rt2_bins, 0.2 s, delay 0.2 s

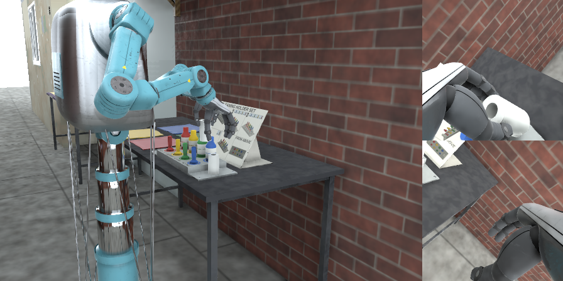R 271 -332 262, 0 0 -100, 100 9 0, 57, tips 15 11 124, 21 83 125, 4 83 125. L 381 -51 252, 0 0 -100, -98 21 0, 41, tips 15 -16 124, 21 -71 125, 4 -72 124. Base. Camera -382 -1417 532, 49 84 -22, 87 -50 0

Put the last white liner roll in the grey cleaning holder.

0 128 128 128 128 128 128 102 128 128 128 128 128 128 128 128 128 128 128 128 128 128 128 185 128 128 128 128 128 128 128 128 128 133 179 128
